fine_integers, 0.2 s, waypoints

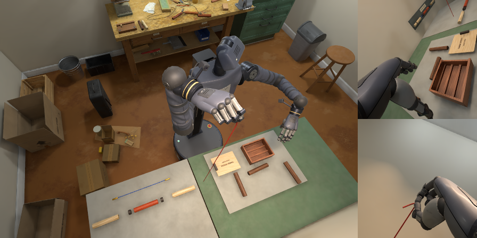R 498 -320 1704, 77 28 -57, 54 20 82, 0, tips 17 41 107, 19 51 108, 6 45 63, -10 43 56, -22 42 51. L 475 246 1056, 16 -21 -97, -58 77 -26, 96, tips 15 12 123, 21 -106 124, 4 -106 125, -13 -107 122, -28 -104 102. Base. Camera 647 -580 2170, -44 23 -87, 47 88 0
49789,-32034,170447,13725,19602,10226,0,1731,4149,10738,1946,5077,10775,642,4489,6254,-990,4330,5565,-2188,4191,5100,47481,24605,105584,-9575,28796,-3762,9600,1503,1200,12308,2109,-10566,12423,399,-10620,12530,-1256,-10691,12154,-2816,-10437,10222,0,0,0

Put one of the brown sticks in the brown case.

49786,-32041,170449,13724,19602,10227,20,2132,6266,9121,2331,3311,9346,639,4473,6322,-1001,4356,5545,-2152,4190,5102,47482,24601,105586,-9576,28796,-3762,9600,1502,1196,12309,2112,-10564,12424,399,-10617,12530,-1257,-10692,12154,-2817,-10435,10223,-1,0,-5
